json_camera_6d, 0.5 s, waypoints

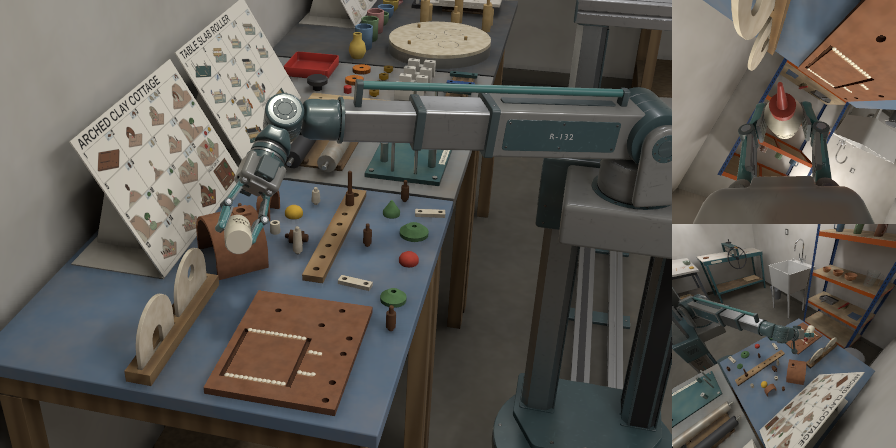R -164 10 1496, -31 86 -41, 86 44 27, 42. Base. Camera 942, 0 -86 -51
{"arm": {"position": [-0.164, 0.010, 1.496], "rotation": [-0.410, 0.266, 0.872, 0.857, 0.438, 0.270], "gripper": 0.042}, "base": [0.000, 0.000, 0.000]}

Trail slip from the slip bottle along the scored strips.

{"arm": {"position": [-0.179, -0.066, 1.600], "rotation": [-0.581, -0.316, 0.750, 0.595, 0.464, 0.657], "gripper": 0.032}, "base": [0.000, 0.000, 0.000]}
